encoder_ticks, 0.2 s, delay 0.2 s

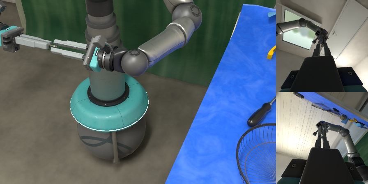R joints 46 40 -59 91 -32 48 -107, 418 44 209, 0 100 0, -96 0 -29, 6. L joints 31 45 -32 86 140 -70 125, 417 81 210, 1 -100 -1, 87 2 -49, 13. Torso joints 188. Camera 1119 605 823, -68 -28 -68, -36 93 -2
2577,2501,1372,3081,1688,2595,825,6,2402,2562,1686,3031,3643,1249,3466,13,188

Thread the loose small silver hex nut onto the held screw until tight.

2550,2488,1419,3081,1636,2612,586,0,2424,2592,1634,3036,3687,1274,3715,13,187
